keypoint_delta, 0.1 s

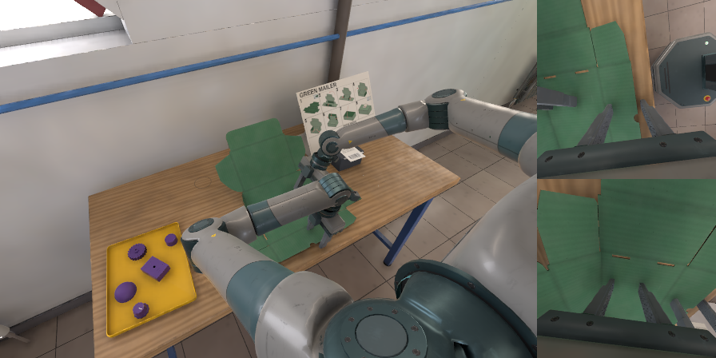R 92 744 638, -38 90 -21, 48 0 -88, 56. L 140 743 483, -5 99 11, 46 12 -88, 64. Base. Camera 762, -2 70 72, 100 3 0

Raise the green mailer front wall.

R502518497500502504505502496 L499503503492500514504502489 B500500500
